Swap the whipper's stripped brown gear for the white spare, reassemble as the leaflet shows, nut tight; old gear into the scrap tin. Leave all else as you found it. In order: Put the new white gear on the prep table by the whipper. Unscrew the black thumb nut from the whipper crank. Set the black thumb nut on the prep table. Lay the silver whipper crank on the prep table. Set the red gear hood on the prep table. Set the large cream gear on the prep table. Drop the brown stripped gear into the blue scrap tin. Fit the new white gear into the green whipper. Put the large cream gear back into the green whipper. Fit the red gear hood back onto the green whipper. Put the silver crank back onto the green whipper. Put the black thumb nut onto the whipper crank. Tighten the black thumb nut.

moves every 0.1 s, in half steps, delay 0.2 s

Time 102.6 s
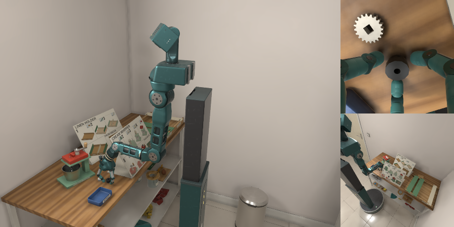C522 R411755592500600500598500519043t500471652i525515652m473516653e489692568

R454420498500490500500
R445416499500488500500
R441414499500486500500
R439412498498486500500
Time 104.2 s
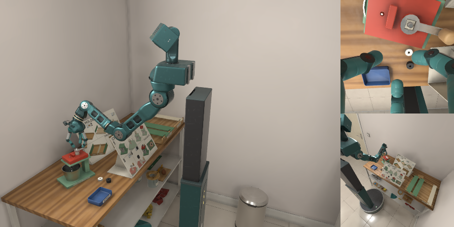C522 R369695597500600501580499560046t500469652i527516652m473516653e438666587

R480512525500482500500
R488516514500490500500
R495512505
hold
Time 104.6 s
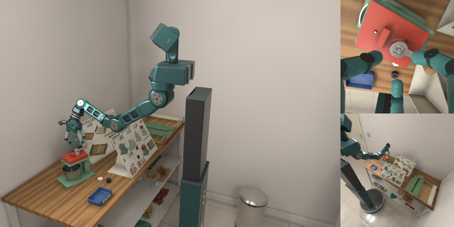C522 R362698606500600501566500575046t500469652i527516652m473516653e432657593

hold
hold
R500512500
R500526500
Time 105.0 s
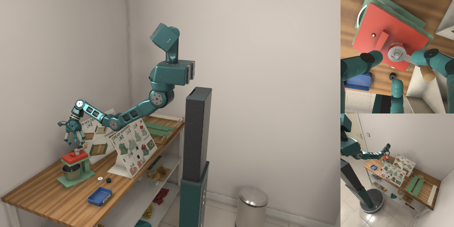C522 R361699606500600500565500576046t500469652i527516652m473516653e432656593

R500536498
R500540498
R500536498
R502528500
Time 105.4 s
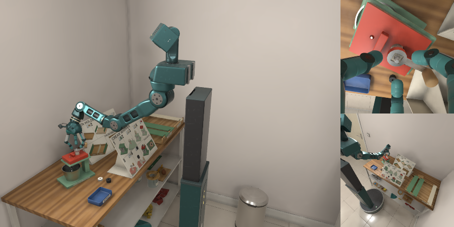C522 R361704606500600500565500576046t500469652i527516652m473516653e432657593

R502516500
hold
hold
Rt500502500i498499500m503498500
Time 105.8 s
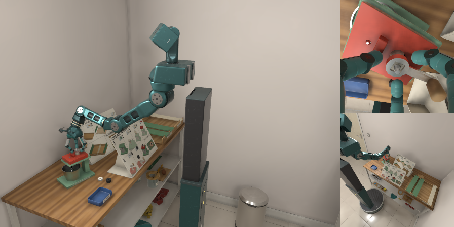C522 R362710606500600500565500576046t500469652i527516652m473516653e433659593

R500500500498500500500t500508500i493496500m508496500
Rt500507500i495497500m505497500
Rt500504499i494497498m506497498
Rt500501500i499499500m502499500
Rt500504500i496498500m504498500
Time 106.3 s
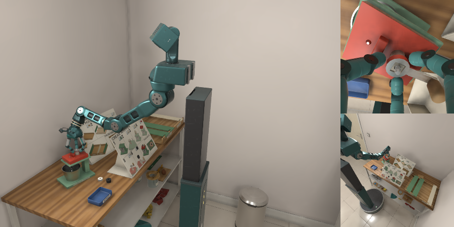C522 R362710606500600500565500576035t500475652i523513652m478513653e433658593

Ri501501501m499501501
Rt500501500i499500500m501499500
R500500500t500504498i494497497m507496497
Rt500507496i488493494m513493494
Rt500510495i486492493m515492492
Rm514492493
Rm513493494
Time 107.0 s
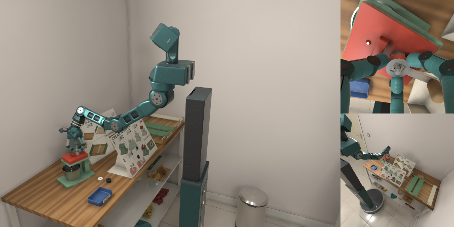C522 R362710606500600500565500576029t500478652i520512652m481511652e433658593

hold
Rt500509497
R500496500
R500482500
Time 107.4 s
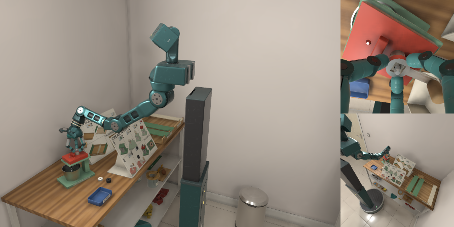C522 R362710606500600500565500576028t500478651i520512652m481511652e433658593

R500466498
R507458493
R517460483500498500500
R537476459500494500500
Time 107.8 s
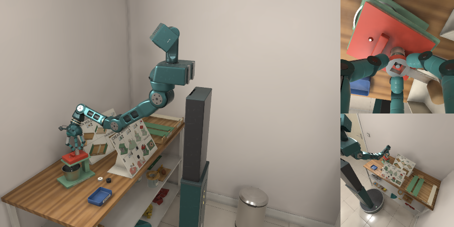C522 R362705606500600500565500576028t500478652i520511652m481511652e433658593

R554492440500490500500
R570510430500490500500
R580522432500490498500
R584542447500488498500
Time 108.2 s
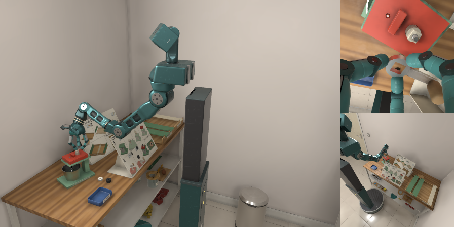C522 R371701597499600500561501579028t500478652i520511652m481511652e438665589

R582560467500486498500
R582574481498486498500
R579578489498488498500
R577578490500488500500
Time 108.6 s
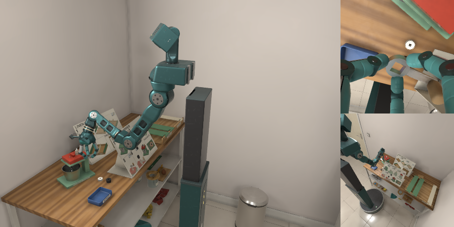C522 R388711586499600501553500585028t500478652i520511652m481511652e452679581

R577576488500488500500
R579578487500488498500
R579578489500490498500
R577578490500490500500
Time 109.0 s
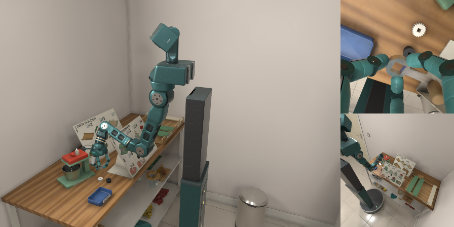C522 R405728584499600500546500589028t500478652i520511652m481511652e470688576

R575576490500488500500t500509496m513494494
R566566491500490498500
R556556491500492498500m513494494
R541544495500494500500m513494494
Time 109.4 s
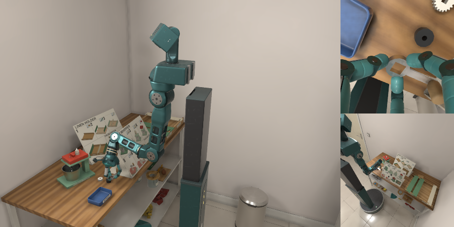C522 R422744582500600500538500592028t500478652i520511652m481511652e486692570

R527534496500496500500m513494494
R512530498m513494494
R504528501t500507497i490494496m510496496
R502518500t500502499i497498499m503498499
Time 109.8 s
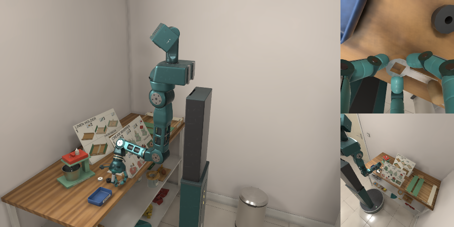C522 R429753581500600500535500594028t500478652i520511652m481511652e493692566

R500508500t500499500i501500500m499500500
Rt500499500i501501500m499501500
Rt500498500i501501500m498501500
Rt500498500i502501500m498501500
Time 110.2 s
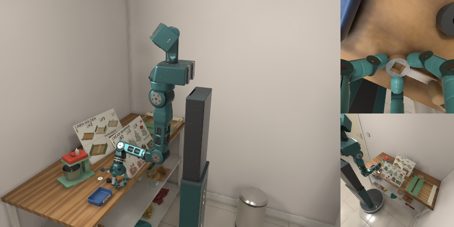C522 R430757581500600500535500594030t500477652i521512652m481511652e494692566

Rt500494500i505503500m494504500
Rt500492500i507504500m492505500
Rt500492501i507504501m492505501
R500496500t500494501i506504501m494504501
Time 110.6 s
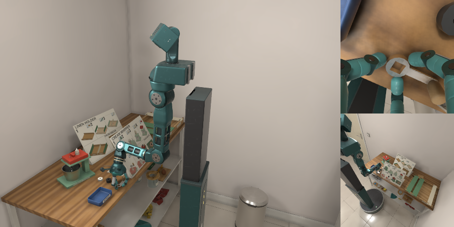C522 R430757581500600500535500594038t500473652i524514652m477513652e494692566

R500482500m495503501
R498468502
R489464502500504500500t500490501i508505501m491505501
R481462507500508500500t500475501i521512501m479512501
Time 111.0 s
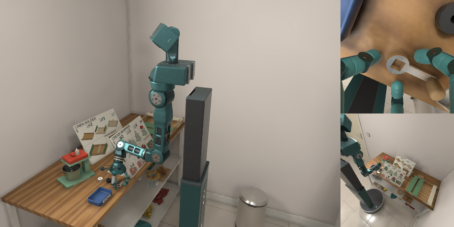C522 R430754581500600500535500594053t500466653i531518653m470517653e494692566

R466458511500514500500t500467500i528516500m472516500
R453454513500520500500t500474499i523513499m477513499
R441444517500526500500t500487498
R434436520500530500500
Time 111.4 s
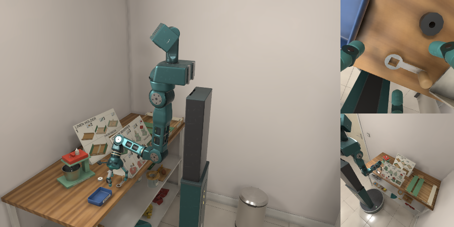C522 R424745582500600500542500591106t500438654i553530654m447530654e491692567

R428432521500532500500
R428430521500532500500
R428430521500532500500
R428430521500532502500
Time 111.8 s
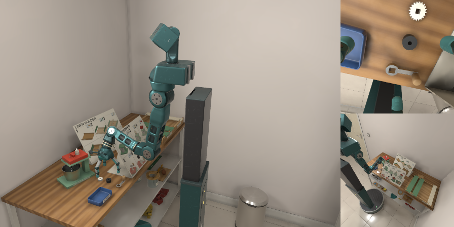C522 R410732586500600500561500579124t500430652i561535653m439535653e480691572

R428430521500532502500
R428430521500532500500
R430434519500532500500
R432440519500528500500
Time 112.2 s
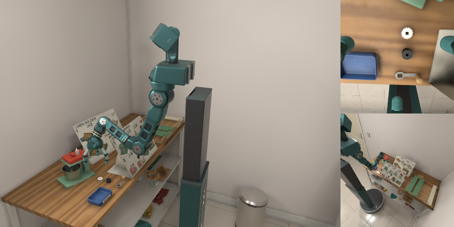C522 R394717591500600500578500562124t500430652i561535653m439535653e466686578

R436452518500518500500
R436464518500504502500
R434476520502486502500
R434484520502472502500
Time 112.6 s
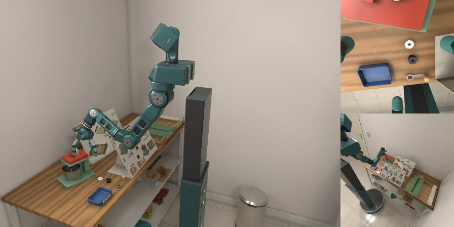C522 R380705595500600499588500548124t500430652i561535653m439535653e451678582

R434490518500466502500
R438496518500466500500
R446500518500470500500
R457502513500474502500
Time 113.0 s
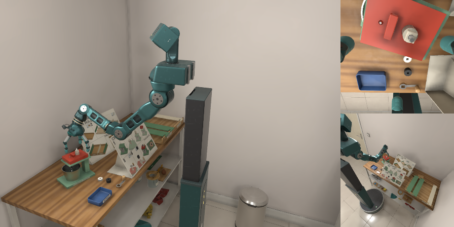C522 R366702599500600500576500564124t500430652i561535653m439535653e439667587

R475508506500484502500
R487512504500492502500
R496510501
hold
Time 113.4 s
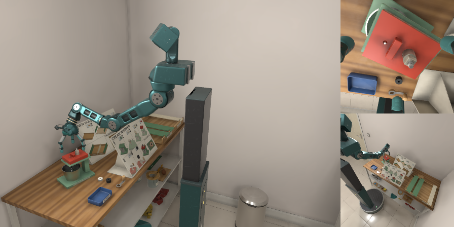C522 R358703601500600500565500576124t500430652i561535653m439535653e430656591

hold
R500502498
R500518500
R500534500
R500548500
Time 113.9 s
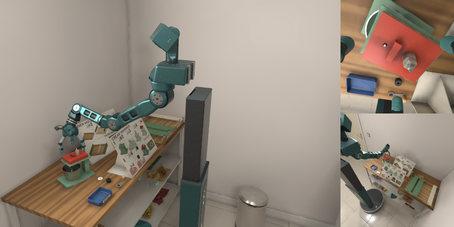C522 R357704601500600499565501576124t500430652i561535653m439535653e430655591

R500554500502500500500
R500552500
R500544500
R500524500
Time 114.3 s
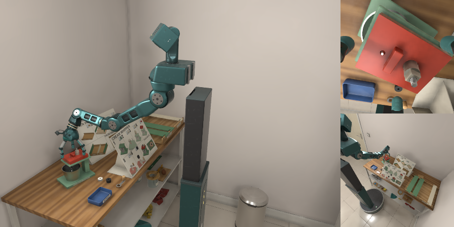C522 R357713601500600500565500576124t500430652i561535653m439535653e430656591

hold
R500500500
Rt500507501i498499500m502499500
Rt500512501i494496500m507496500
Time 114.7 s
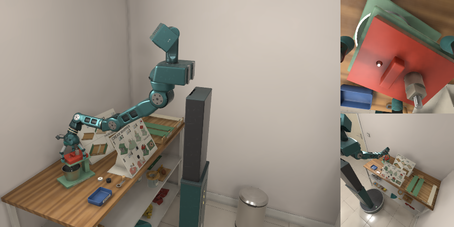C522 R357719601500600500565500576124t500430652i561535653m439535653e430656591

Rt500514500i491495500m510494500
Rt500507500i490494500m510494500
Rt500491500i491495500m509495500
Rt500495500i497498500m503498500
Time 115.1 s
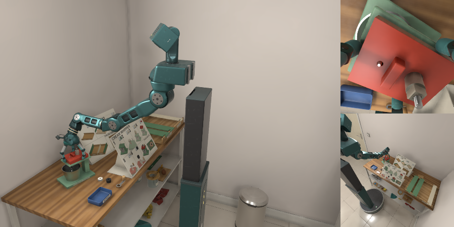C522 R357719601500600500565500576106t500441653i554531653m446531653e430656591

Rt500501500i493496501m507496501
Rt500508500i489494500m511493500
hold
hold
hold
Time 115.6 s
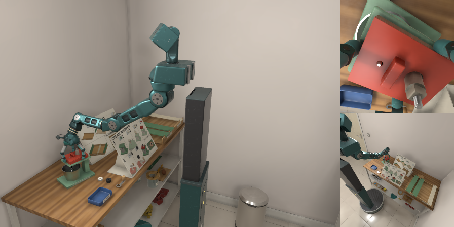C522 R357719601500600500565500576105t500440653i553531653m447530653e430656591

hold
R500482500
R500464500
R502454500
R502448498
R502446498i489494500
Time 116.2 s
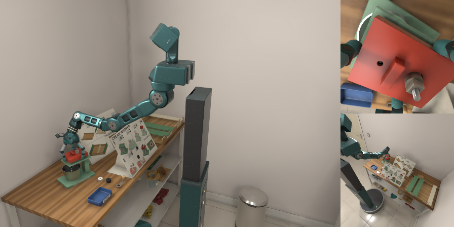C522 R357716601499600500565500576105t500440653i553531653m447530653e430656591

R503448494
R514458478
R527472458
R541484434m511494500
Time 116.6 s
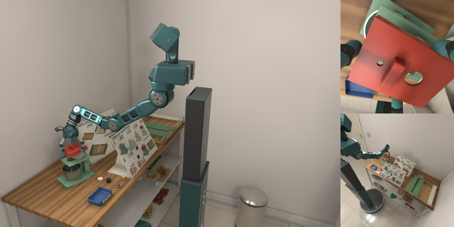C522 R358705601499600500565500576105t500440653i553531653m447530653e430656590

R550490417i489494500
R549504409i489494500
R541524409i489494500
R525552419i489494500
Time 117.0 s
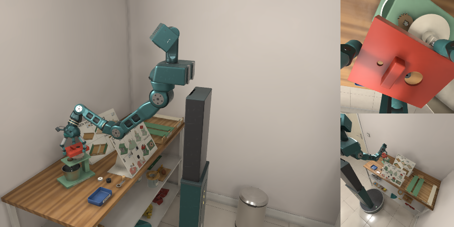C522 R366700588499600500565500576105t500440653i553531653m447530653e436666583

R509574431i489494500m511494500
R496588440i489494500m511494500
R490592448i489494500m511494500
R488594449i489494500m511494500
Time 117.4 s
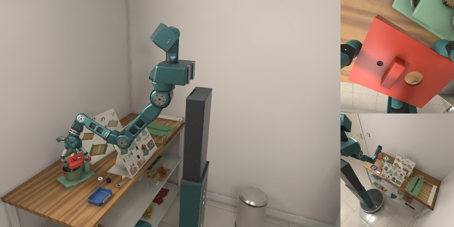C522 R372710570500600501565500576105t500440653i553531653m447530653e444675574

R488594449i489495500m511494500
R488592449i489495500m511494500
R487588453i489495500m511494500
R488578460i489495500m511494500
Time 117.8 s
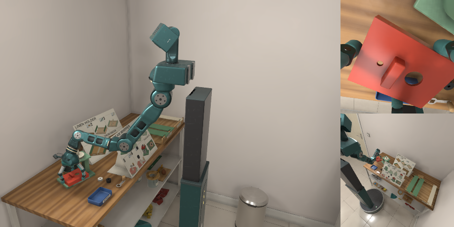C522 R369731559500600500565499576105t500440653i553531653m447530653e446677568

R491564466i489495500m511494500
R494548477i489495500m511495500
R494534487i489495500m511495500
R497528493i489495500m512495500
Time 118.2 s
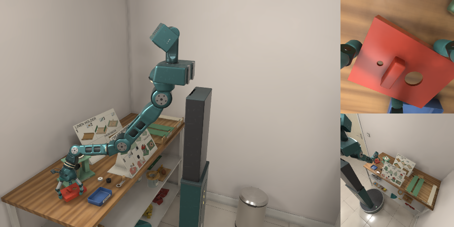C522 R367748550500600501565499576105t500440653i553531653m447530653e443674564

R499526496t500502500i492496500m509496500
R500518498t500501500i497499500m503499500
R500508500t500499500i501500500m499500500
Rt500498500i501501500m499501500
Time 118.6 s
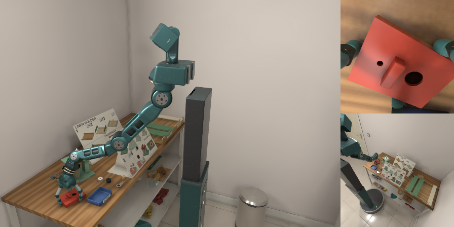C522 R367755548500600500565500576105t500440653i553531653m447530653e439671563

Rt500497500i501501500m499501500
Rt500497500i502501500m498501500
Rt500494500i505503500m495503500
Rt500493500i506504500m494504500
hold
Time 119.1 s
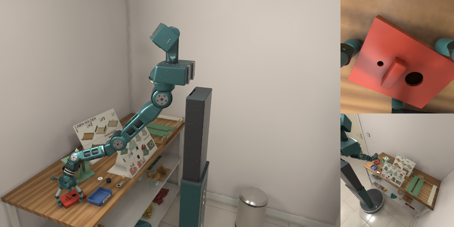C522 R367756548500600500565500576110t500438653i555532653m445532652e438670563

Rt500497499i502501500
Rt500498499
R500490500
R500474500
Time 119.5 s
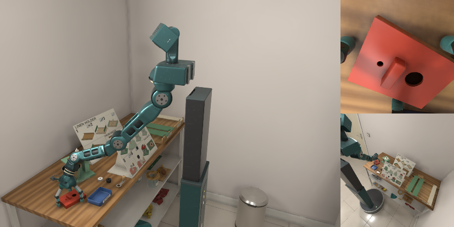C522 R367756548500600500565500576123t500431653i561535653m439535653e438670563

R501454504t500508500i496497500m505497500
R504434515500504500500t500513500i491495500m509495500
R509420530500506500500i490494500m510494500
R513412545500510498500t500507500i490494500m510494500
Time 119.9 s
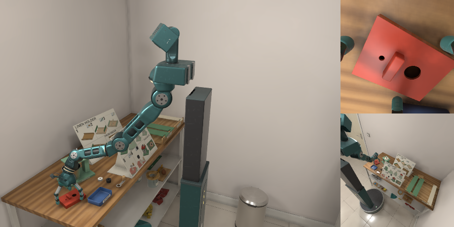C522 R367751548499600500565500576122t500431652i560535653m440535653e441673563

R516410553500512498500i490494500m510494500
R515410557500512498500t500503500i490494500m510494500
R515410557500512498500t500505500i490494500m510494500
R515410557500512498500t500507500i490494500m510494500
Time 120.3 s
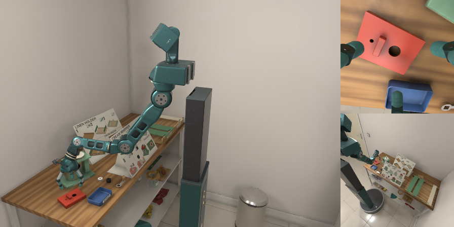C522 R369732557499600500570500572095t500443652i548528653m452527653e448678567

R515410557500512498500t500509500i490494500m510494500
R513408559500514498500t500512500i489494500m510494500
R505418566500514498500t500512500i489494500m511494500
R491438580500514498500t500512500i495497500m505497500
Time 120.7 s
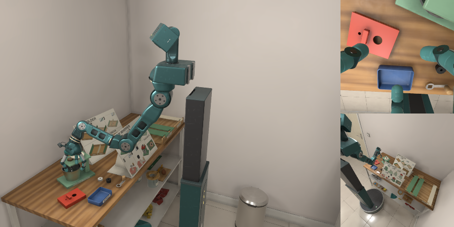C522 R373713569499600500576500565072t500451652i536521653m464521653e448678572

R475462591500514500500t500512500i495497500m505497500
R462488595500512500500t500502500i496498499m503498499
R456504594500512500500t500503498i491495497m509495497
R457510586500510500500t500504500i499499500m501499500
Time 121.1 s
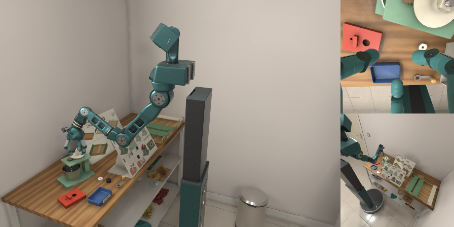C522 R371699585500600500582500557048t500466652i527516653m473516653e442672580

R467512567502508500500t500504500i498499500m502499500
R478516545502506500500t500499501i503502501m497502501
R488516522t500499500i501501500m499501500
R495508507t500502501i502501501m498501501
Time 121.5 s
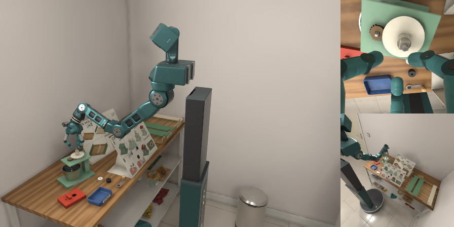C522 R363701603500600500586500550038t500470652i522513652m477513652e436664589

Rt500503500
R500500500
hold
R500508500
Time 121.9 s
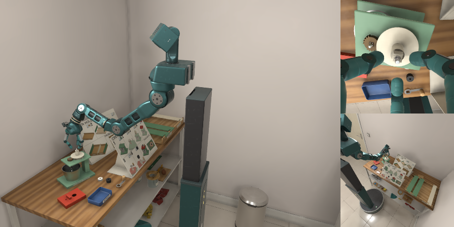C522 R361703606500600500587500549040t500472653i524514653m475514653e435662590

R500520500
R500532500
R500540500
R500542500
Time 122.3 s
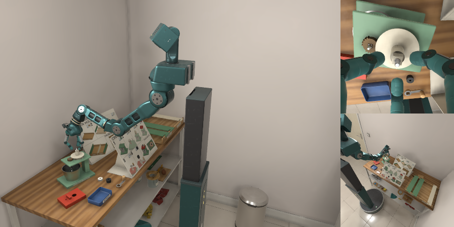C522 R361706606500600500587500549040t500472652i524514653m475514653e436663590

R500536500500500502500
R500524500
hold
hold
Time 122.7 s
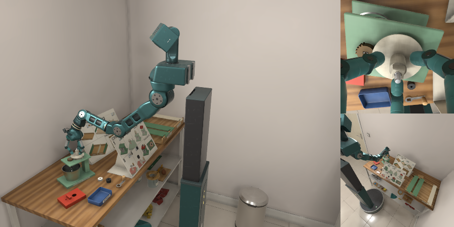C522 R361714606500600500587500550040t500472652i524514653m475514653e437664590

R500500500t500502500i497498500m503498500
Rt500508500i492495500m508496500
Rt500511500i489494500m511494500
Rt500511500i493496499m510494499
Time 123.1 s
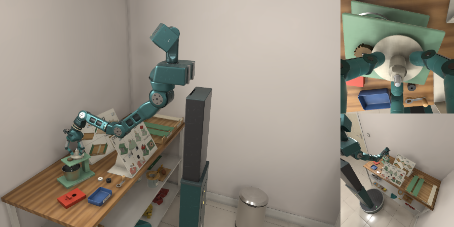C522 R361715606499600500587500549037t500473652i523513653m477513653e437665589

Rt500503499i494497498m506497498
Rt500506496i489494494m510494494
Rt500510494i483490490m516491490
Rt500511495
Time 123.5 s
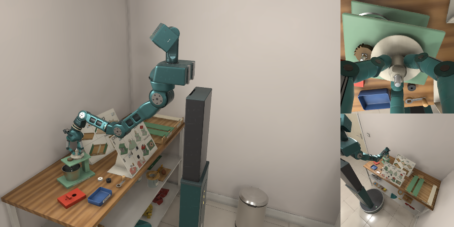C522 R361715606499600500587500549021t500482652i516509653m484509653e437665589

hold
hold
R500482500t500510495
R500466500
R500454500
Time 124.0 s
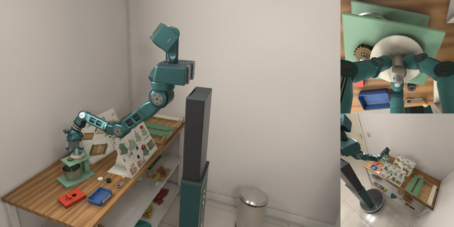C522 R361715606499600500587500549018t500483651i515509652m485509652e437665589

R500448500
R500446500
R502446500
R509452495500498500500
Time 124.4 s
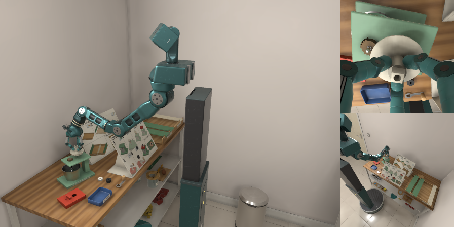C522 R361706606499600500587501549018t500483651i515509652m485509652e436664590

R520460487500492500500
R543476473500482498500
R565492460500474498500
R581502450500468498500
